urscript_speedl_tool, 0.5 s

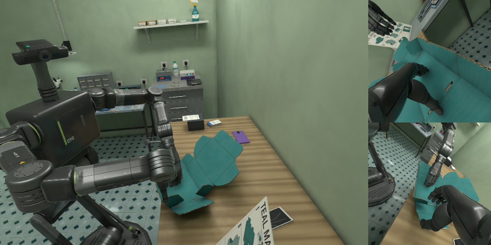R -103 536 560, 0 100 1, 2 -1 100, 59, tips 15 10 124, 21 84 125, 4 84 125, -12 84 122, -27 86 109. L -108 685 825, 19 98 -1, -6 2 100, 96, tips 16 13 122, 19 -106 124, 0 -108 125, -13 -107 122, -28 -104 103. Base. Camera 1548, -4 44 90, 100 8 0

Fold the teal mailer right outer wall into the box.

speedl(in_tool([-0.081, 0.002, 0.029, -0.05, -0.03, 0.48]), a=5) # right
rq_move(59) # right
set_thumb([0.000, -0.019, 0.000]) # right
set_index([0.000, 0.016, 0.000]) # right
set_middle([0.000, 0.017, 0.000]) # right
set_ring([0.000, 0.017, 0.000]) # right
set_little([0.000, 0.015, -0.005]) # right
speedl(in_tool([0.000, 0.000, 0.000, 0.00, 0.00, 0.00]), a=5) # left
rq_move(0) # left
set_thumb([0.000, 0.000, 0.000]) # left
set_index([0.000, 0.000, 0.000]) # left
set_middle([0.000, 0.000, 0.000]) # left
set_ring([0.000, 0.000, 0.000]) # left
set_little([0.000, 0.000, 0.000]) # left
set_base([0.000, 0.000, 0.000])
